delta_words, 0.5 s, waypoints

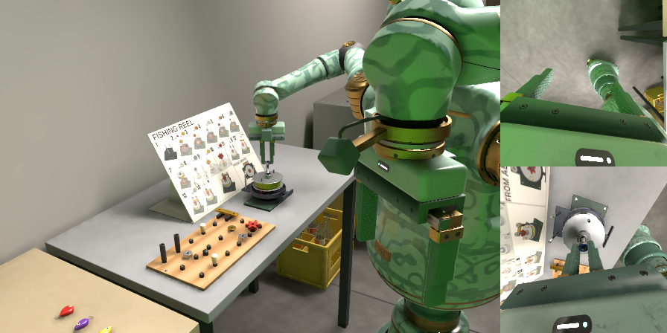R 35 527 1335, 0 100 0, 100 0 -6, 16. L 141 270 393, 0 100 0, -29 0 96, 110. Base. Camera 670, -1 38 92, 100 4 0

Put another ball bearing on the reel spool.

R down 32 cw 1 close 7 L right 0 B500500500
